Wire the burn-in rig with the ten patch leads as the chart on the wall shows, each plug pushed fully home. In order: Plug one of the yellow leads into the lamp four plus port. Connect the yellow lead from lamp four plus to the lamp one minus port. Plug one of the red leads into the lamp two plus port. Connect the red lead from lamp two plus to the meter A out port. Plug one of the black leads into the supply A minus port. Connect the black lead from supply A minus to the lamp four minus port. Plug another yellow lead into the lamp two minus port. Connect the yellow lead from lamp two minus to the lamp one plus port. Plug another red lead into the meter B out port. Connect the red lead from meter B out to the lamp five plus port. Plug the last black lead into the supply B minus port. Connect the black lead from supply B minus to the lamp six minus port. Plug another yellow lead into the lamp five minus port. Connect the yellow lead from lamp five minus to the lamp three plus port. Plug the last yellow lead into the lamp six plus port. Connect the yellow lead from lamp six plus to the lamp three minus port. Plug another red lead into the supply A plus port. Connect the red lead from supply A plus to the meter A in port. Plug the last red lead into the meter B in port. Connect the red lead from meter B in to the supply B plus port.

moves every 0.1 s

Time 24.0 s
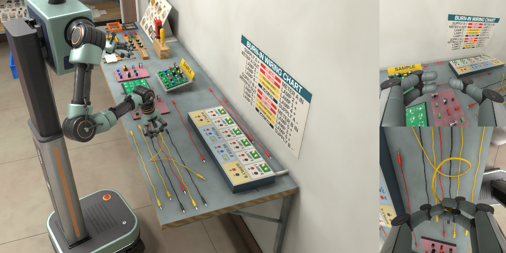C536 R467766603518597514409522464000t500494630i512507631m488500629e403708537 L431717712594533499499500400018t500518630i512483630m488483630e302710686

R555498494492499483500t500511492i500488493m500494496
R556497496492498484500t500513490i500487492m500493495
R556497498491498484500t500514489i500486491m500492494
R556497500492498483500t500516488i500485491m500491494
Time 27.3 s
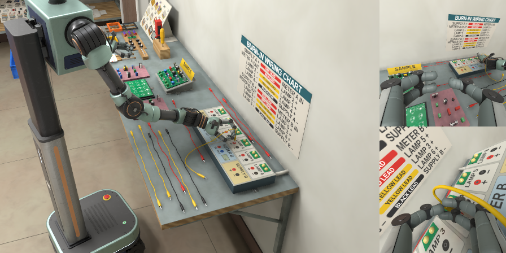C536 R558773612594529482467562428000t500494630i512507632m488499629e441718589 L431717712594533499499500400018t500518630i512483630m488483630e302710686

R499506499
R499505499
R499504499
Rt500510493i500490494m500495497
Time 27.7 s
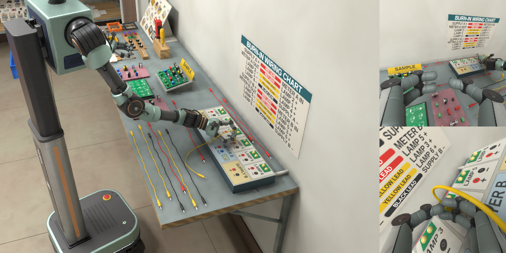C536 R558775612594529482467562429000t500494630i512507632m488499629e443717591 L431717712594533499499500400018t500518630i512483630m488483630e302710686

Rt500511492i500488493m500494496
Rt500513490i500487492m500493495
R498502499t500514489i500486491m500492494
R498502499500500502500t500516487i500484490m500490493
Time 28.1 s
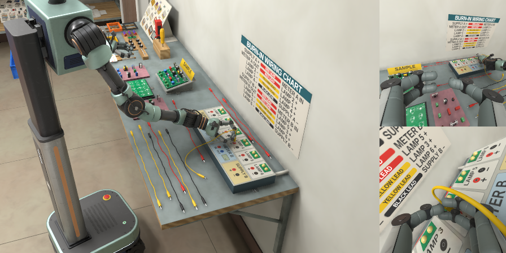C536 R558775612594529482467562429000t500494630i512506631m488499629e443717591 L431717712594533499499500400018t500518630i512483630m488483630e302710686

R498502498501501508500
R498502497502501514500
R498503498503500518500
R498502498504500520500t500515488i500485491m500493494
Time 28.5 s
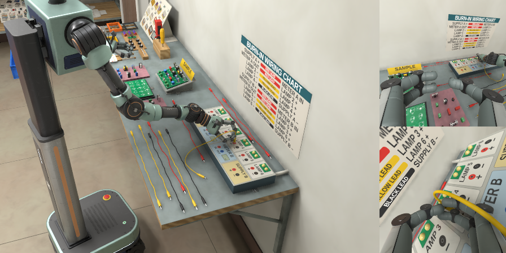C536 R558776612586548483455557431000t500494630i512506631m488498629e442717588 L431717712594533499499500400018t500518630i512483630m488483630e302710686

R497502499504499518500t500511491i500488493m500495496
R496505499502499510500t500509494i500490495m500497498
R495509498t500510492i500489494m500496497
R495512498t500512491i500488493m500495496
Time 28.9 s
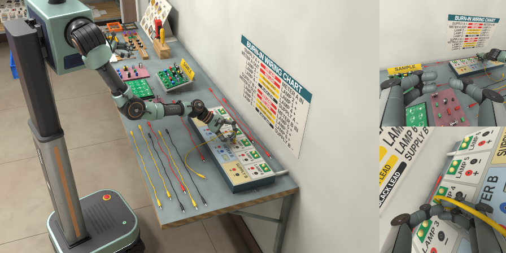C536 R557777612580558485450553432000t500493630i512505631m488498629e444717586 L431717712594533499499500400018t500518630i512483630m488483630e302710686

R496513498t500514490i500487493m500494495
R497514498t500516489i500487492m500493494
R497513498t500518487i500485491m500492493
R496512498
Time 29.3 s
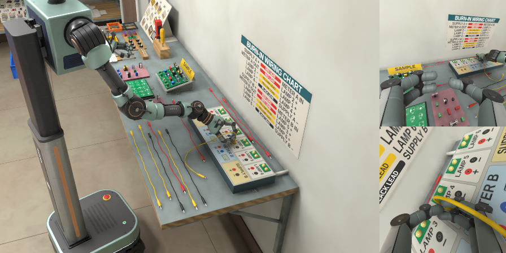C536 R557778612581557485450553432000t500493630i512505631m488498629e445717586 L430717712595533499499500400018t500518630i512483630m488483630e302710686

hold
hold
hold
R497505499500500501500
R499499499500500500500t500517488i500486492m500492494
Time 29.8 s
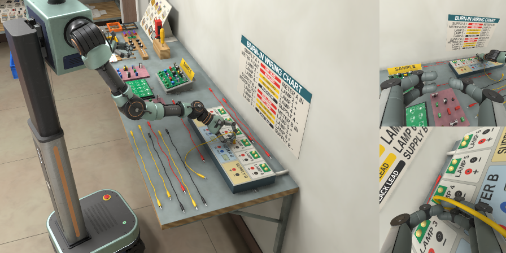C536 R557778612581557485450553431000t500493630i512505631m488497629e445717586 L431717712594533499499500400018t500518630i512483630m488483630e302710686

R499498499t500511491i500492494m500498496
Rt500498497i500503498m500510500
Rt500490499i500510499m500518501
Rt500488500i500511500m500516502
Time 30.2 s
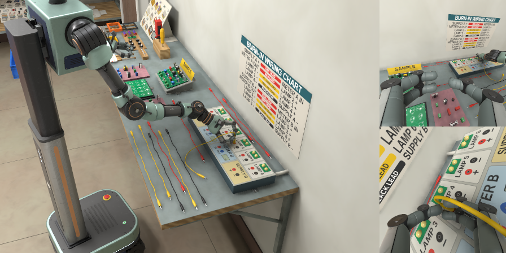C536 R558778612581557485450553432000t500491628i512509630m488505628e444717586 L431717712594533499499500400018t500518630i512483630m488483630e302710686

R498498500t500488502i500511501m500512503
Rt500495501i500505501m500506501
Rt500499500i500501500
Rt500501500m500501500
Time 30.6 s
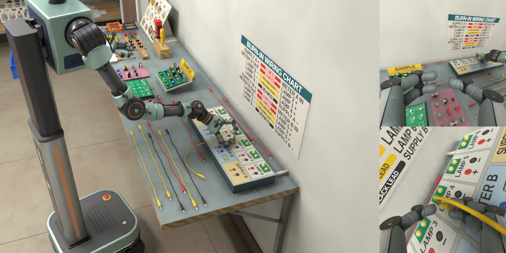C536 R557778612581557485450553432019t500481629i512518631m488517631e444717586 L431717712594533499499500400018t500518630i512483630m488483630e302710686

hold
Rt500501500
R498499500
R497499500
R495498500
R492494500
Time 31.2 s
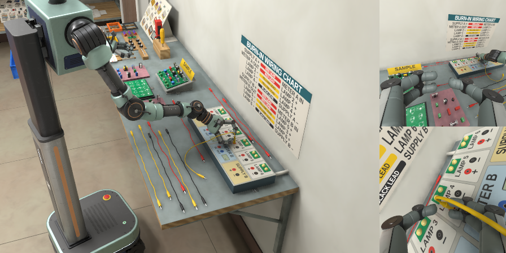C536 R556777612581557485450553432018t500482629i512517630m488517631e443717586 L431717712594533499499500400018t500518630i512483630m488483630e302710686

R486485501
R479474502501500500500
R469464500503503501500
R463459497508507502500
